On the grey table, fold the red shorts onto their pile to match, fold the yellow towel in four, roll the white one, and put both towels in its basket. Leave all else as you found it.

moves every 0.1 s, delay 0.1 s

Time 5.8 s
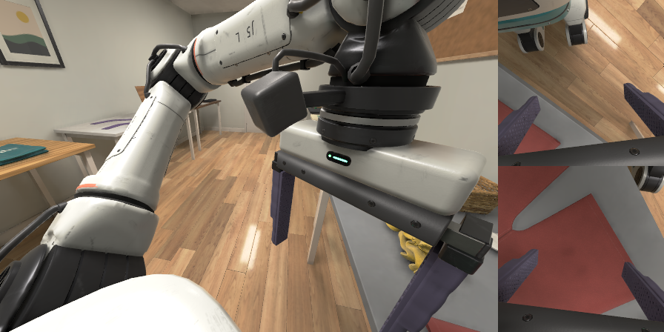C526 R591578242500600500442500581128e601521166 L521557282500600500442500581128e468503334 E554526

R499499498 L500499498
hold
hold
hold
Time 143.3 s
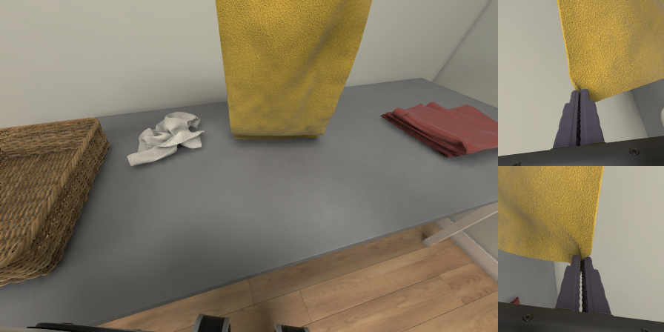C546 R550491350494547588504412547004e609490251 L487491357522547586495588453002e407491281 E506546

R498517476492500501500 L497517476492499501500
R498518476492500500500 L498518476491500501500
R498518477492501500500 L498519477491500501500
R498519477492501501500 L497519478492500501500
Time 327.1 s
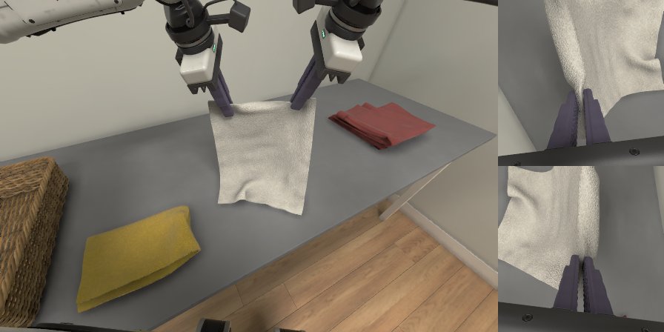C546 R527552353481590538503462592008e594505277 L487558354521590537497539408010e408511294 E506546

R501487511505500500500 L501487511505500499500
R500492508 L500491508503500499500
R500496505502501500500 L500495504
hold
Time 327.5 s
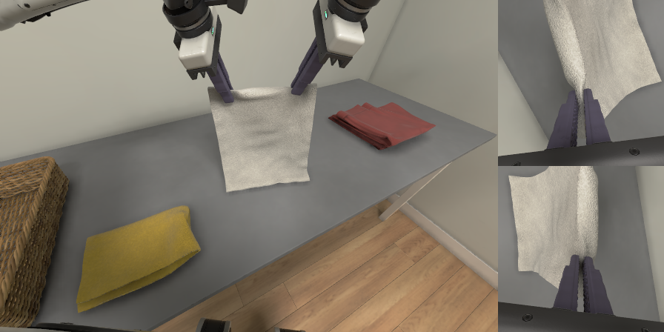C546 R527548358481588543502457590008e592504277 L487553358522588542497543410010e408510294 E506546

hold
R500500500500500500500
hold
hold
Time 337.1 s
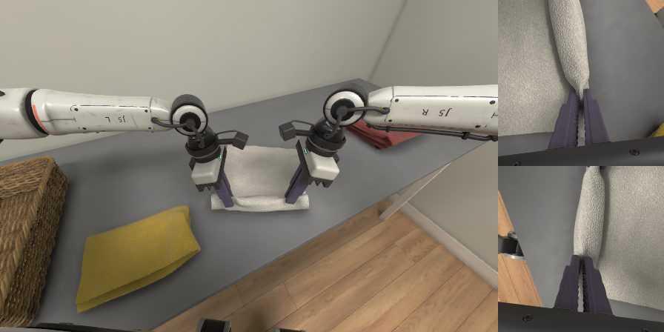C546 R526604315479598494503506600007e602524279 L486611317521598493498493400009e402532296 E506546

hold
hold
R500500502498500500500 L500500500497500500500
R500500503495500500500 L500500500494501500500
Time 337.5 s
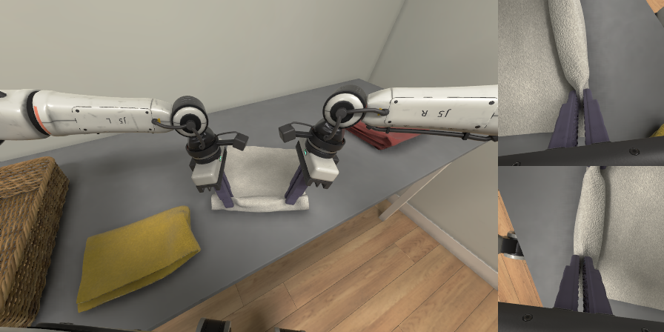C546 R526605315479598494503507600007e601524279 L486611317521598492498493400009e402532296 E506546

R500501504493500500500 L500501500492501500500
R500501505493500500500 L500501500491500500500
R500502506491500501500 L499501501489500501500
R500502507490500501500 L499501501487500501500
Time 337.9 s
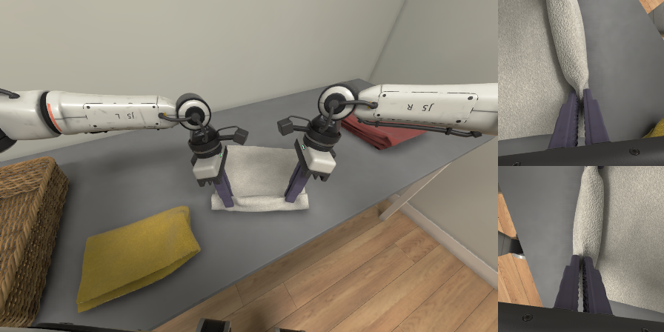C546 R526605317479597486503515599007e598526281 L486611317521596483497483402009e404534298 E506546

R500503507490500500500 L500501501487500500500
R500503507490500500500 L500501500487500500500
R500504506490500500500 L500501500487501501500
R501504507491500500500 L500501501487501501500
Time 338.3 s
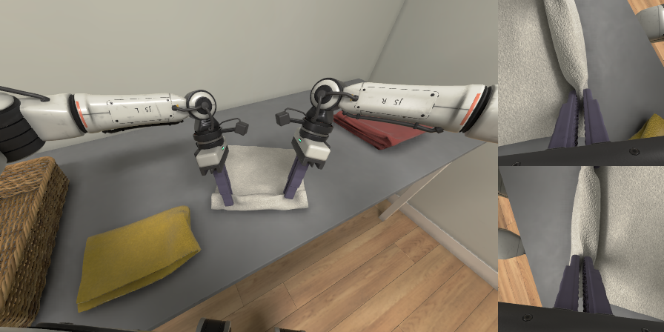C546 R526606320478593471503531595006e592530286 L486611317520591464497464407009e410538300 E506546

R501504507491500500500 L500501502487500501500
R500504506491500500500 L500500501487500500500
R500504506491500500500 L500500501488500500500
R500505505492500500500 L500500501489500501500
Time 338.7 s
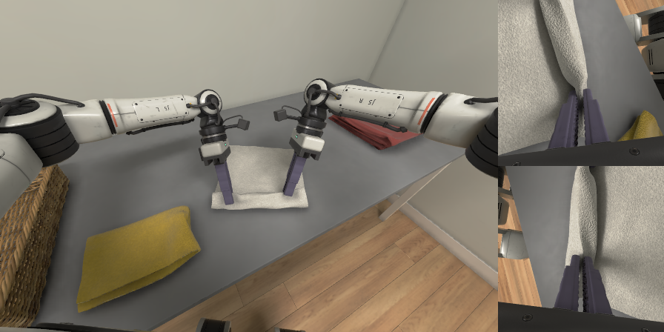C546 R526608323478588457503544590006e582536290 L486611318520582447497446416009e419542303 E506546

R500505504494500500500 L500500501490500501500
R501504503495499500500 L500500501492500501500
R500503502496500500500 L499500501494500501500
R500502502497500500500 L499500500496500500500
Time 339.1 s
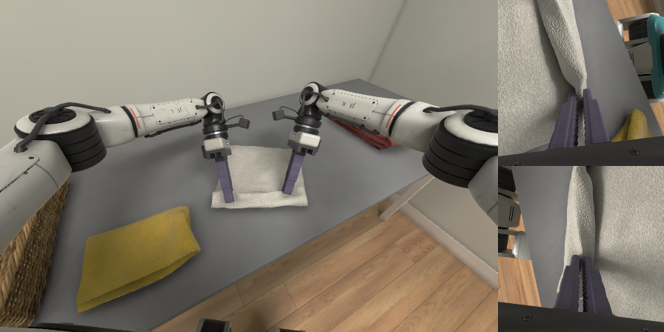C546 R526610325477582448502554584006e572541293 L486611319519574435497434425009e427546304 E506546

L500500500498500500500
hold
hold
hold
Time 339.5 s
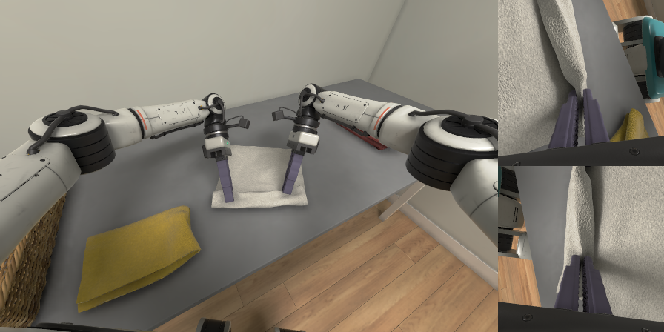C546 R526610325477581446502556583006e569542293 L486611319519571433497432427009e429547305 E506546

L499500501500500500505
L500499502500500500515
L500497503
L500497505500500501519
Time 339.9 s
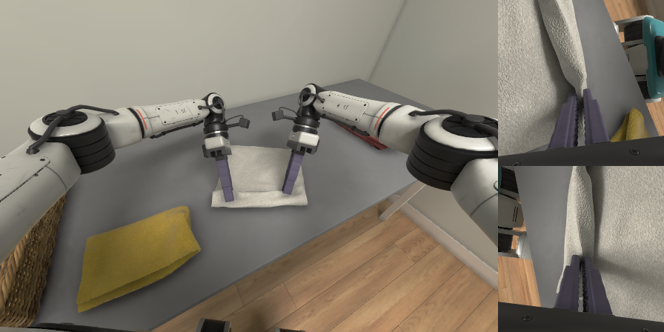C546 R526610325477581446502556583006e569542293 L486611319519572433497432427009e430547305 E506546

L500497507501500501500
L500499508502500500503
L500500509502500500500
L501500509502500500500
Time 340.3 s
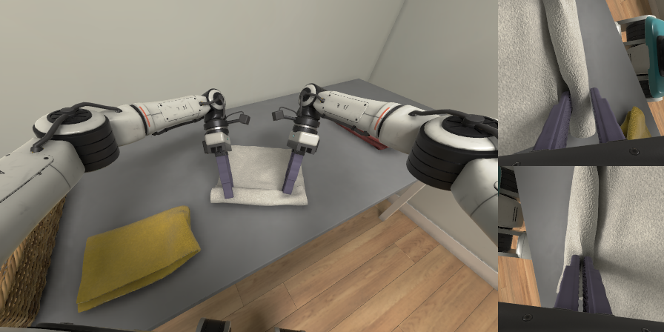C546 R526610325477581446502556583006e569542293 L486610322519573434498434425030e432546305 E506546

L501500509503500500500
L500500509504500500500
L500500509504500500500
L500501508504500500500
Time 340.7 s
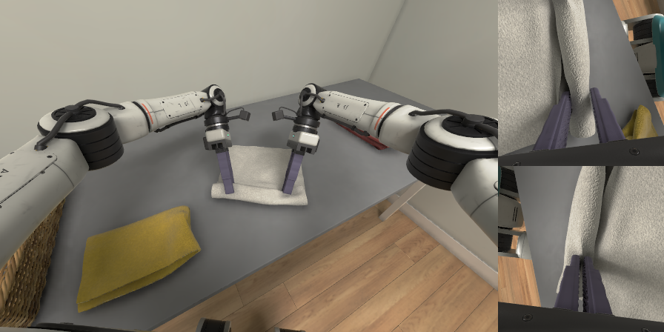C546 R526610325477581446502556583006e569542293 L486610326519576438498437422030e434546305 E506546

L501501507504500500500
L500500506503500500503
L500500505503500500503
L500501504
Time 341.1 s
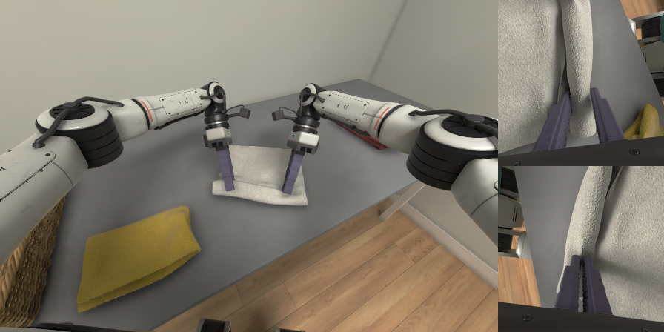C546 R526610325477581446502556583006e569542293 L486610329519579442498441419030e434545305 E506546

L500500502501500500503
L500500500500500500503
L500500500500500500497
hold
hold
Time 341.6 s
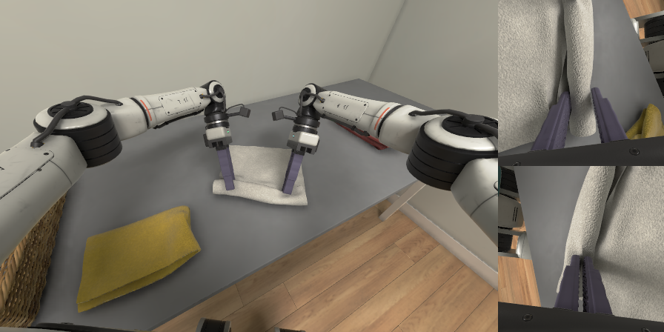C546 R526610325477581446502556583006e569542293 L486610330519580443498442418033e434544305 E506546

L500500500500500500508
hold
hold
L500501500499500500490
L500502498498500500490
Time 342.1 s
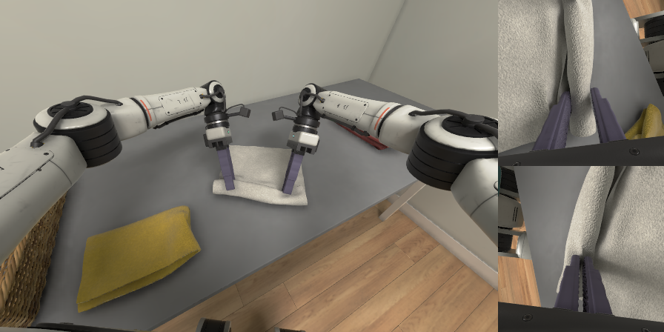C546 R526610325477581446502556583006e569542293 L486610330519580443498442418031e434544305 E506546

L500502494496500500490
L500502491495500500500
L500502488495500500500
L500501486495500500490
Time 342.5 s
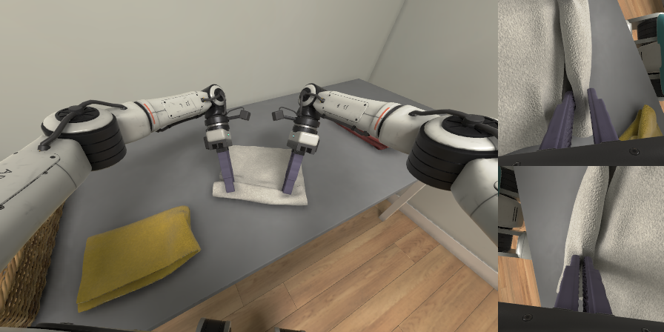C546 R526610325477581446502556583006e569542293 L486611327519576438498438422021e435546305 E506546

L499501486496499500500
L499500487497500500500
L499500489497500500500
L500500491
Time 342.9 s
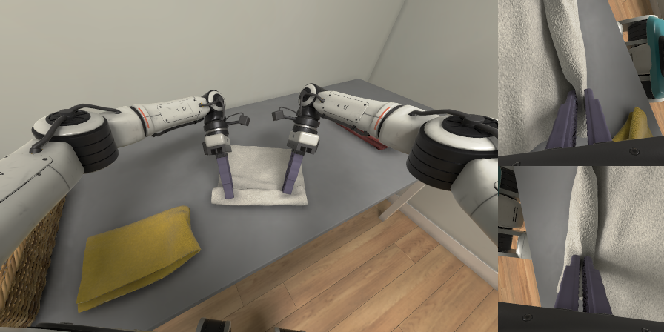C546 R526610325477581446502556583006e569542293 L486611321519573434498433425012e431547305 E506546

L500500493499500500500
L500500495499500500500
hold
hold
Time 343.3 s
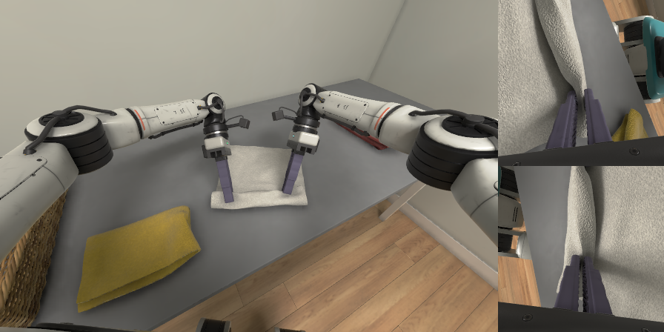C546 R526610325477581446502556583006e569542293 L486611318519572433498432427012e428547305 E506546

hold
L500497497500500500516
L500495494499500500532
L500493493
L500493493500501500540
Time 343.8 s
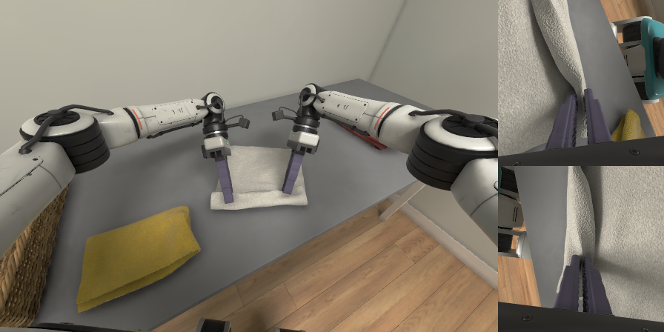C546 R526610325477581446502556583006e569542293 L486610317519571433498432427012e427547304 E506546

L500493493500501500526
L500495494
L500498496e497495500
L500499499
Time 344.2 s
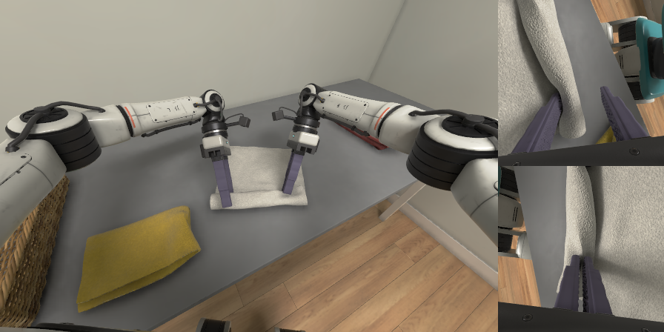C546 R526610325477581446502556583006e569542293 L486607314519571433498432427060e424545304 E506546

hold
hold
L500500502
L500500504
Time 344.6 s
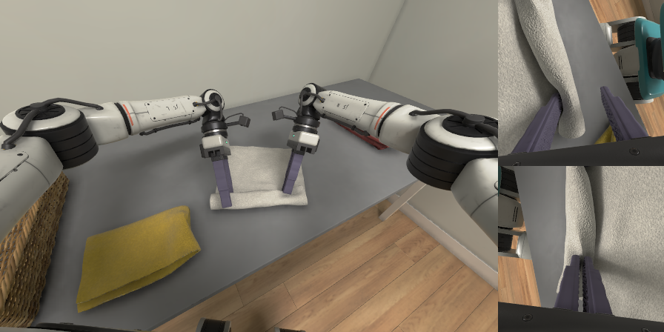C546 R526610325477581446502556583006e569542293 L486606314519571432498432427060e424544304 E506546

L500500506
L500500508
L500500510501500500500
L501501511502500500500
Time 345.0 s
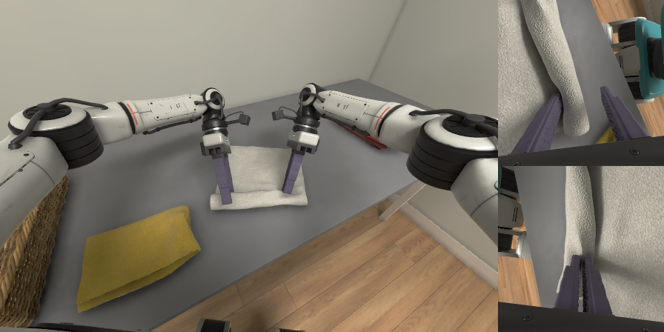C546 R526610325477581446502556583006e569542293 L486606316519571432498431427060e426544305 E506546

L501501512502500500500
L500500512502500500500
L500500511502500500500
L500501510503500500500
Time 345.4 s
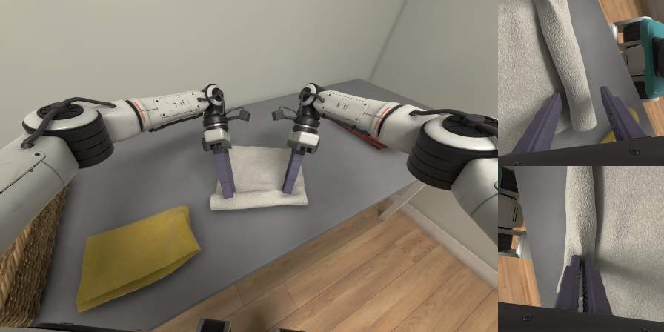C546 R526610325477581446502556583006e569542293 L486606321519573434498433425060e430544305 E506546

L500502509504500500500
L500501508504500500500
L501501506
L501501504501500500500
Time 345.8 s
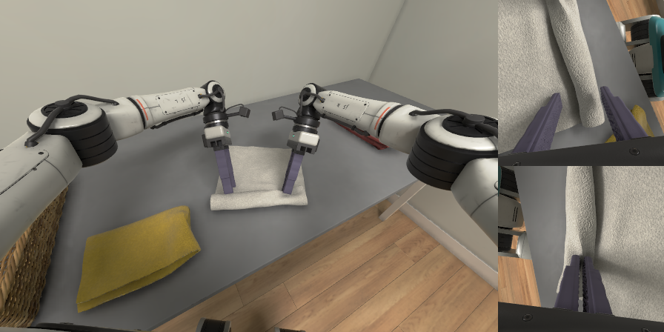C546 R526610325477581446502556583006e569542293 L486607325519576438498437422060e432544305 E506546

L500501502501500500500
hold
hold
hold
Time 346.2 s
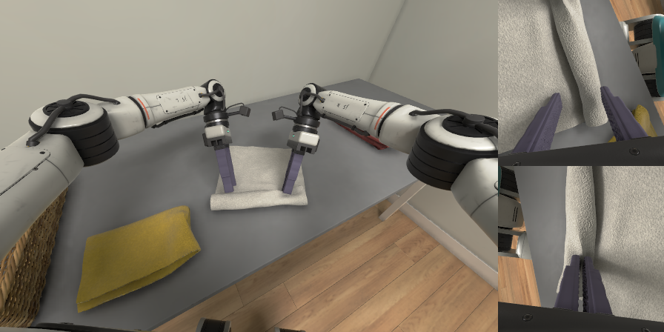C546 R526610325477581446502556583006e569542293 L486607326519577439497438421060e433543305 E506546

L500497500503500500500
L500494500506500500500
L501491500508500500500
L502489500510499500500
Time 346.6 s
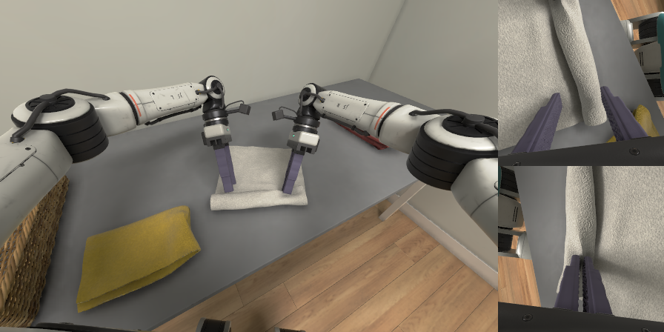C546 R526610325477581446502556583006e569542293 L486605326519581444498443418060e429541305 E506546

L503490499513499499500
L503493498514500499500
L503496496514500499500
L503498494515500498500
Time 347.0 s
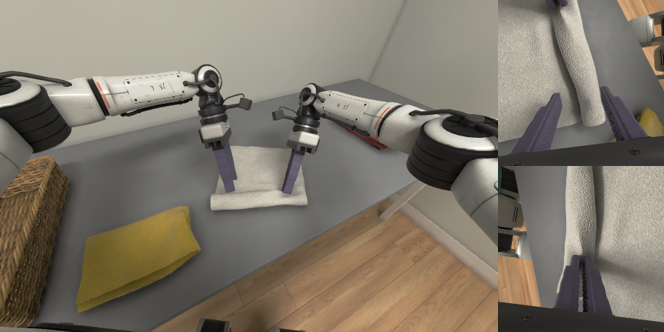C546 R526610325477581446502556583006e569542293 L487602326520590461498461408060e419535303 E506546

L503500491515500498500
L503500490514499498500
L504500490514499498500e480489490
L503501490514500498500e484489491
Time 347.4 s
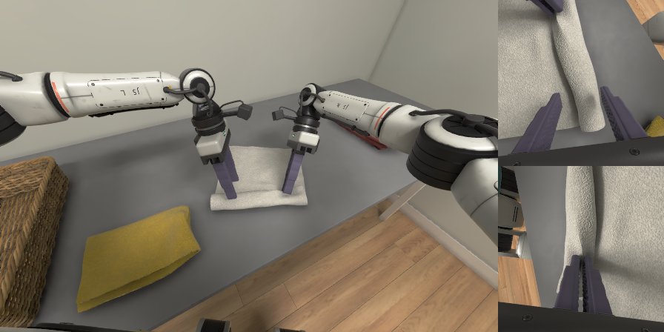C546 R526610325477581446502556583006e569542293 L489601322523596484498484401060e408530299 E506546

L502508493511500498500
L501515497507500499500
L500518499503500500500
L500517500501500500500
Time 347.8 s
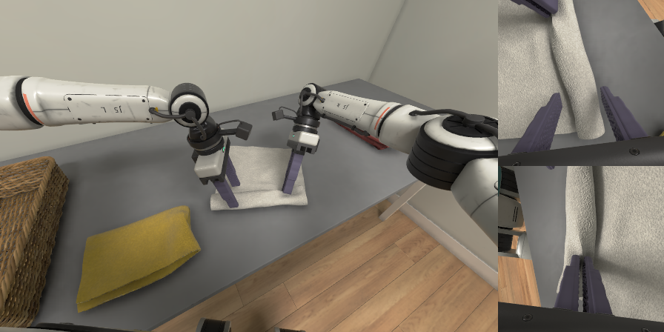C546 R526610325477581446502556583006e569542293 L490606319524597498498499400060e403528296 E506546

L500513500
L500509500
L500505500501500500500
hold
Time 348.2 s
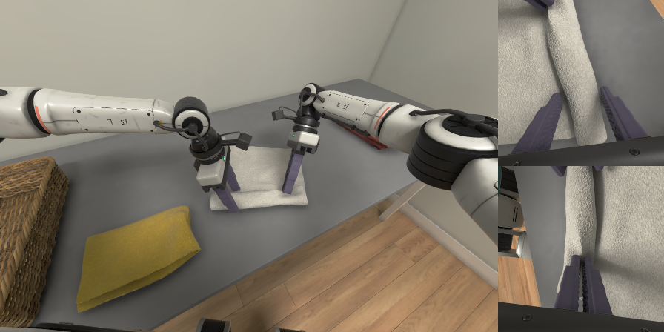C546 R526610325477581446502556583006e569542293 L490611319525597499498500400060e403531297 E506546

hold
hold
R500500498500500500505
R500499496500500500526
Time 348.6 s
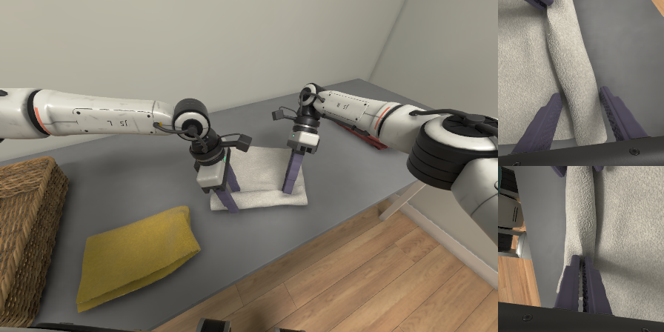C546 R526610325477581446502556583006e569542293 L489611319525597500498500400060e403531297 E506546

R500497494
R500496493500500499528
R500495496501500499500
R500496502502500500500
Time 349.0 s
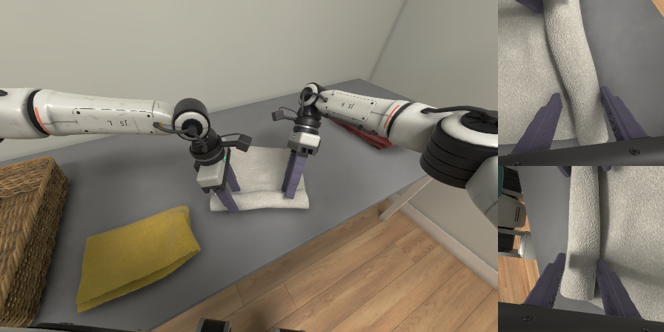C546 R526609323478581446502556583047e573541292 L489611319525597500498500400060e403531297 E506546

R500498508503500500500
R500500512504500500500
R500499513506500500500
R501497513508500500500
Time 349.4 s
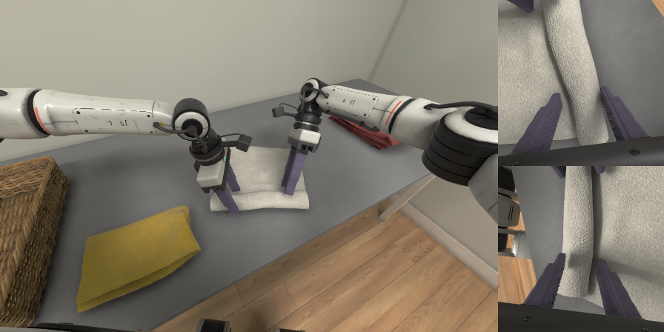C546 R526608327478585452502550587047e573539292 L489611319525597500498500400060e403531297 E506546

R501494511510500500500
R500492508510500500500
R500493507509501500500
R500494505507501500500
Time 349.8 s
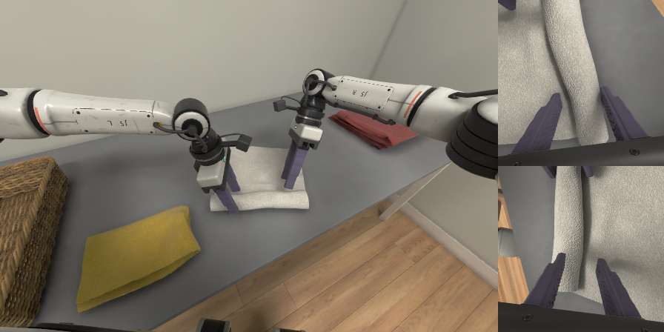C546 R527605331478591463503538592047e578535291 L489611319525597500498500400060e403531297 E506546

R500495503505500500500
R500496502504500500500
R500498501e502494499
hold
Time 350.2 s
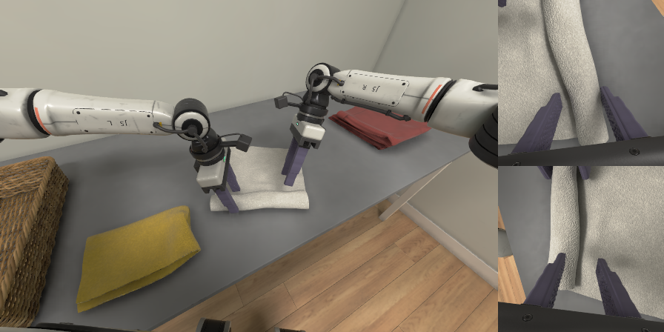C546 R527603332478593470503531595047e582531290 L489611319525597500498500400060e403531297 E506546

hold
hold
L499500500502500500500
L498499500505500501500
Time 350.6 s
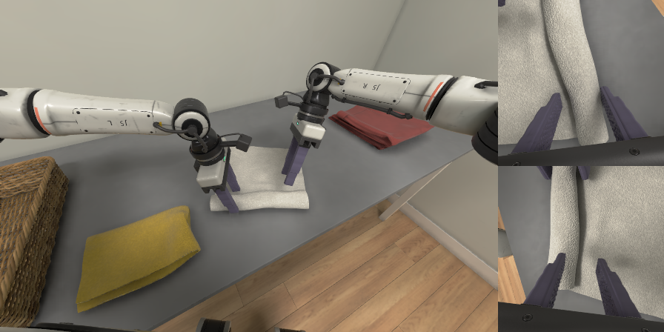C546 R527603332478593470503531595047e582530290 L489611319525597500498501400060e403531297 E506546

L498499499508500501500
L498499499510500500500
L496499499511500500500
L495499499513500501500
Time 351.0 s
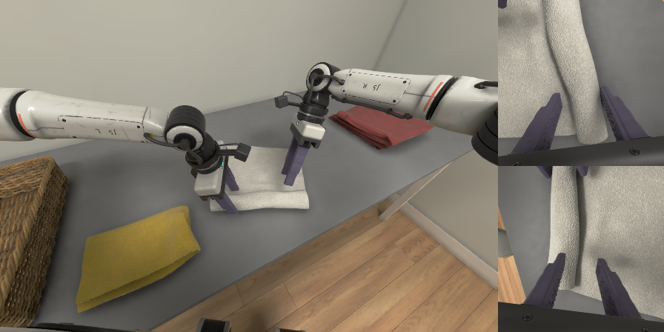C546 R527603332478593470503531595047e582530290 L488611319524596513498514401060e401529295 E506546

L497499499513500501500
L497499499512500501500e500495499
L497499499510500501500
L498498499508500501500
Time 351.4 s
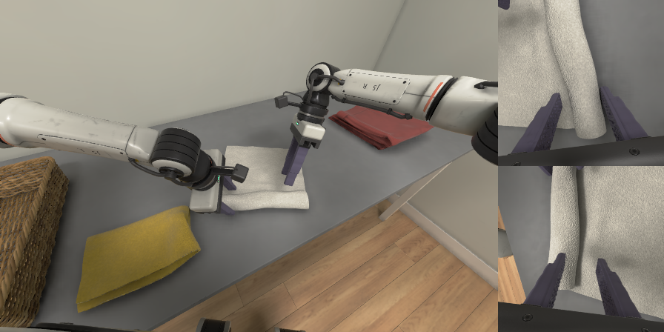C546 R527603332478593470503531595047e582531290 L487610318522592531497532405060e399528294 E506546

L498499499506500501500
L499499499504500500500
L500500500502500500500
hold
